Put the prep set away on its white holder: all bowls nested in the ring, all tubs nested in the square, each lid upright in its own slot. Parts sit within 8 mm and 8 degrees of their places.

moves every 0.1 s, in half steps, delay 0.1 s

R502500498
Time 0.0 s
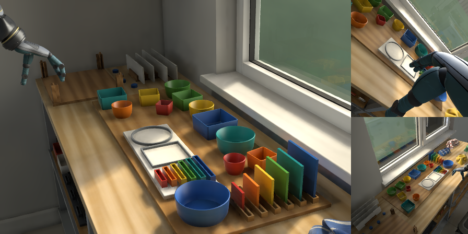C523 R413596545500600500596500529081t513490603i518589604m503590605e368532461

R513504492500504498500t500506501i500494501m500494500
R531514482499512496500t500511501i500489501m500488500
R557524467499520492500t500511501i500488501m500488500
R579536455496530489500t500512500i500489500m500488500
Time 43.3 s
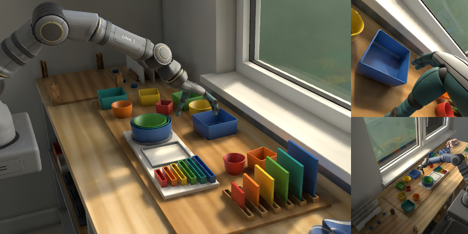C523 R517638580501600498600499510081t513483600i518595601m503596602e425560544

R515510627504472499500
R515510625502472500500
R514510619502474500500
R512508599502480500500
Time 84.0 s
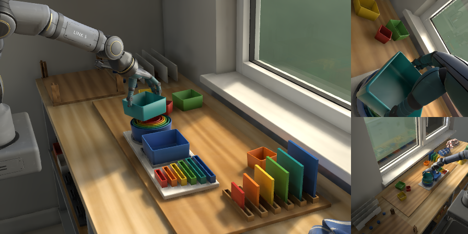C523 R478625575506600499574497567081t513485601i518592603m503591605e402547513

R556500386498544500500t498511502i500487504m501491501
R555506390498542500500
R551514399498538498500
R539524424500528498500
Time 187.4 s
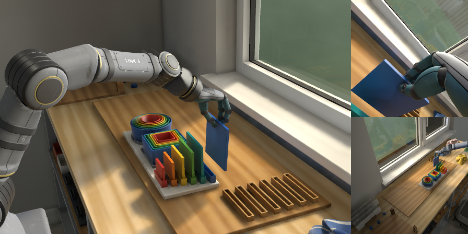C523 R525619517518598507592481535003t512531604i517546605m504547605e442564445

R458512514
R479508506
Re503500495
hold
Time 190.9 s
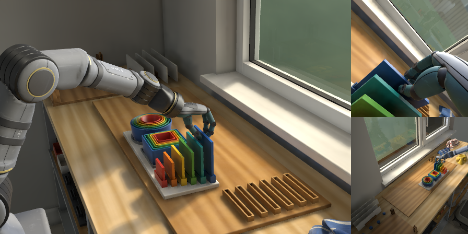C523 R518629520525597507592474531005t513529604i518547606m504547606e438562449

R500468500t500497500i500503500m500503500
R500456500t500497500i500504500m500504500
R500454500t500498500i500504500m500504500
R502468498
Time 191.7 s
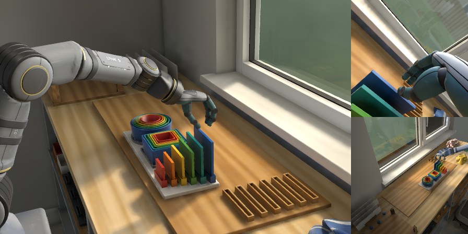C523 R518621520525597507592474531015t512526604i518553606m504554606e436560447

hold
R500476498t500497500i500503500m500502500
R493452497t500492500i500508500m500508500
R474428489t500487500i500514500m500513500
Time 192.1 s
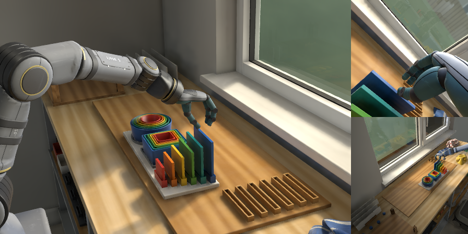C523 R518620520525597507592474531016t512525604i518553606m504554606e435560447

R451420478t500483500i500517500m500516500
R427428467t500481500i500518500m500518500
R414444461t500481500i500518500m500519500
R421462466t501482499i500517499m500519500
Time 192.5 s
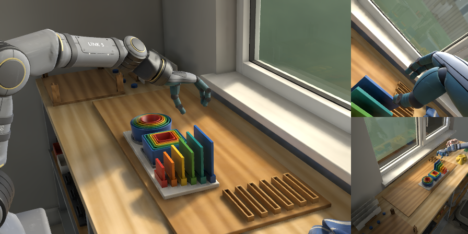C523 R511606516525597508591474531049t512509605i518571606m503570606e424556444

R438474473t501487498
R467488484i500507498m500507499
R486496492
hold
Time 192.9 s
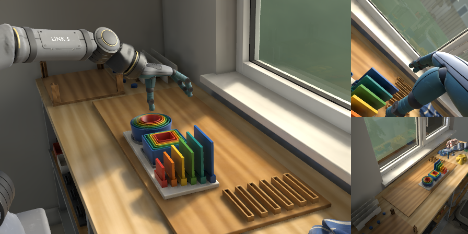C523 R498601511525596508591474531081t513491603i518588605m503589606e408554442

hold
hold
hold
hold
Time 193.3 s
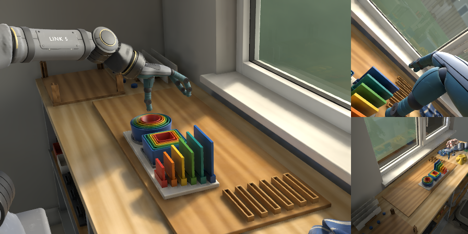C523 R498601511525597507592474531081t513490603i518587605m503589605e408554442

hold
hold
hold
hold
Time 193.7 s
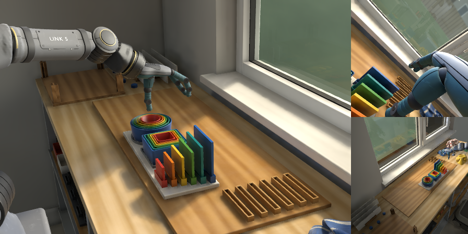C523 R498601511525597507592474531081t513490603i518587605m503589605e408554442

done
